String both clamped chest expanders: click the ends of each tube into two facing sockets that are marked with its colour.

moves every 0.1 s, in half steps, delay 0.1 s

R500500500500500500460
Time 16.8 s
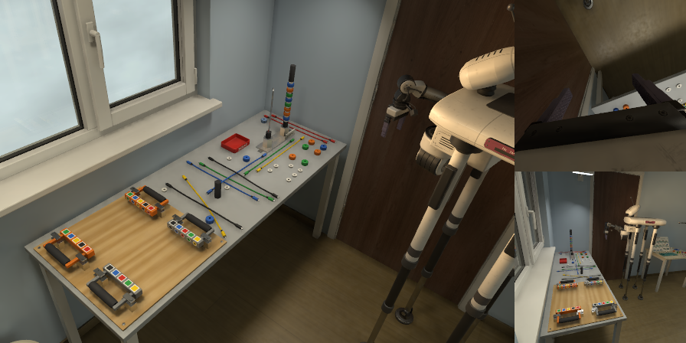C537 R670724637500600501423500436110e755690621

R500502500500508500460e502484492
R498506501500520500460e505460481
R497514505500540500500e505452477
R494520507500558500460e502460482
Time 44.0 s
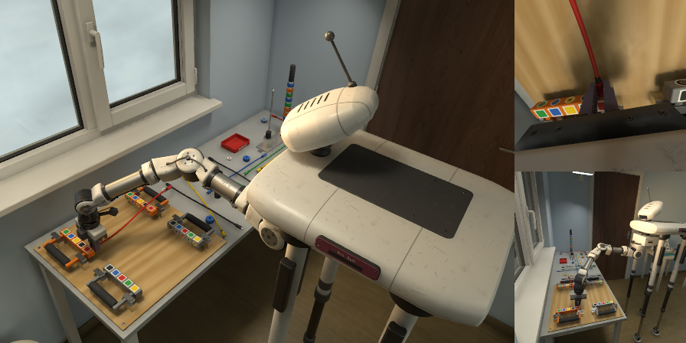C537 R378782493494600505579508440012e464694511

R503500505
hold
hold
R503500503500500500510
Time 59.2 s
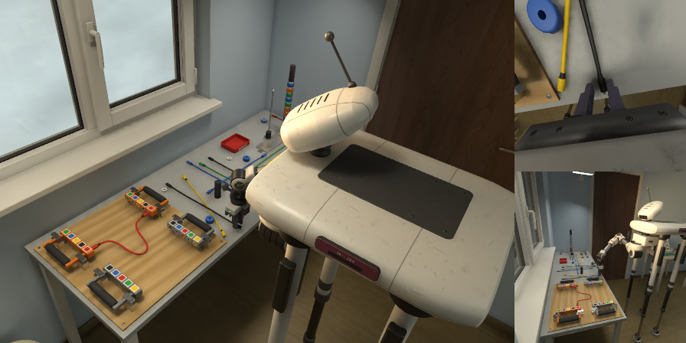C537 R503790539500600500557500582024e583691532

hold
hold
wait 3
R500504500500500500476
hold
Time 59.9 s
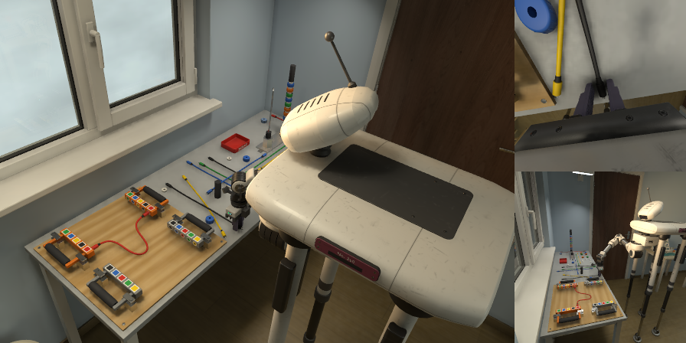C537 R503791539500600500557500582024e583692532

hold
hold
hold
hold
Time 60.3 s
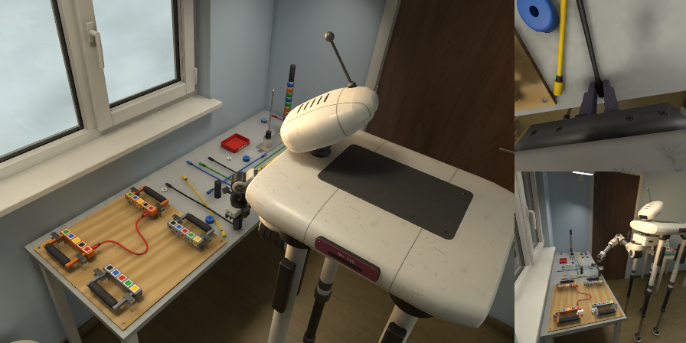C537 R503791539499600499557501582012e584692532

hold
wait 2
R496482507
R487454513
R473414518
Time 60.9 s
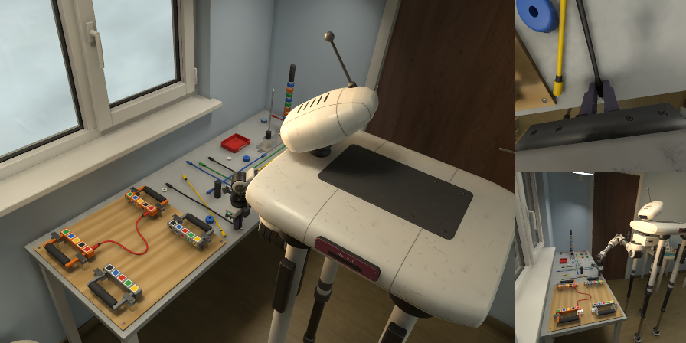C537 R502789540500600500557500582012e583689532

R466386521
R464370524e486442491
R459368525e491468496
R459368525e489484502
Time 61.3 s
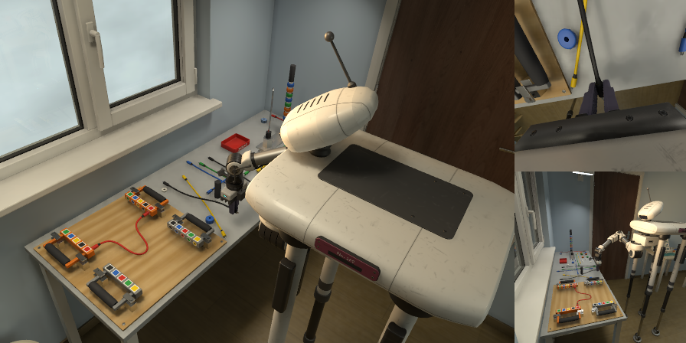C537 R497770544500600500557500582012e581680531

R461368526e483482504
R461366526e475488511
R461366526e467480511
R461368526
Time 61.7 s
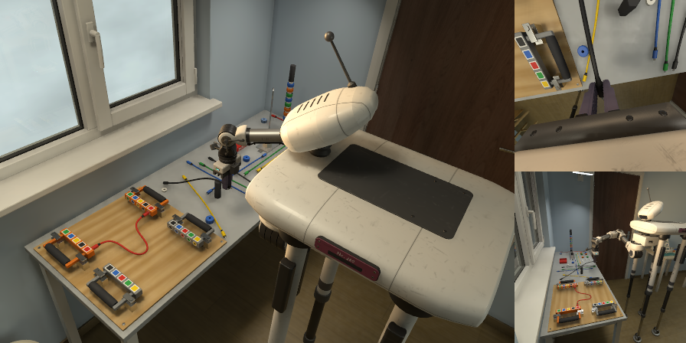C537 R488739550500600500557500582012e576676532

R459368525e453468509
R460368523500502500500e443478515
R455372524498506500500
R440386521496520499500
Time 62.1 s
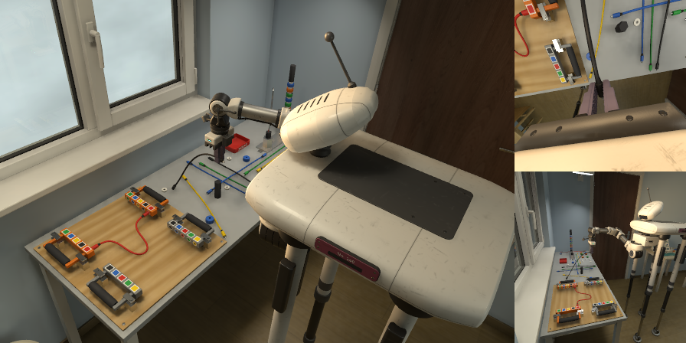C537 R482716554500600500557499582012e568671534

R421408512497534497500
R409446501497548497500
R407478495495556497500e404496515
R409498493492560498500e408514517
